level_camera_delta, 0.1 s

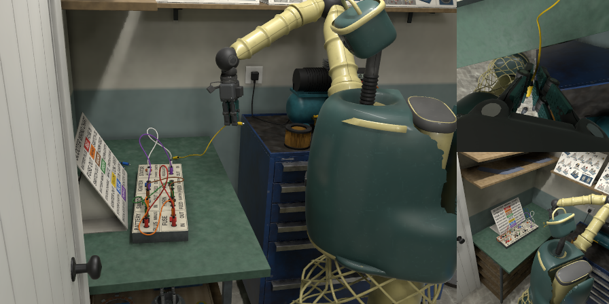R 33 570 1683, 11 99 -4, 32 0 95, 11. Base. Camera 813, 1 38 92, 100 -4 0

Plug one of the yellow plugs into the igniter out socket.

R523502444501477506497 B500500500
